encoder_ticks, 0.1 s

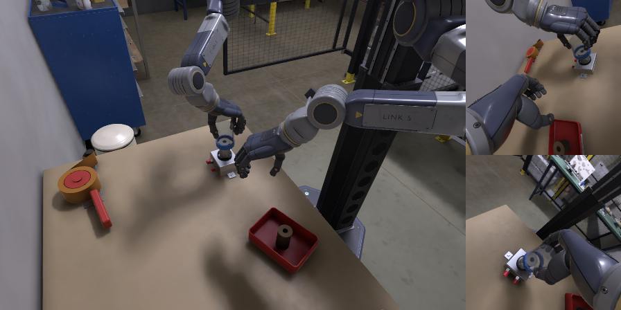R joints -8 81 -110 43 -62 102 31, 441 -10 934, 0 0 -100, -95 -31 0, 48, tips 15 18 124, 22 81 126, 4 80 125, -12 73 122, -27 75 109. L joints 77 78 -109 116 63 -42 13, 420 211 975, 0 -1 -100, -83 56 -1, 47, tips 15 -16 124, 21 -78 125, 4 -78 125, -12 -79 122, -28 -81 109. Torso joints 669. Base. Camera 648 656 1471, -25 -70 -67, -94 33 1
1962,2971,792,2533,1346,3204,2397,48,15,18,124,22,81,126,4,80,125,-12,73,122,-27,75,109,2925,2939,810,3369,2765,1570,2193,47,15,-16,124,21,-78,125,4,-78,125,-12,-79,122,-28,-81,109,669,0,0,2048

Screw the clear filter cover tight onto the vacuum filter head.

1926,2949,770,2504,1309,3200,2318,33,19,58,110,20,55,121,5,65,122,-12,74,122,-27,76,109,2925,2938,809,3370,2765,1571,2193,47,16,-16,124,21,-78,125,4,-78,125,-12,-78,122,-27,-81,109,669,0,0,2048
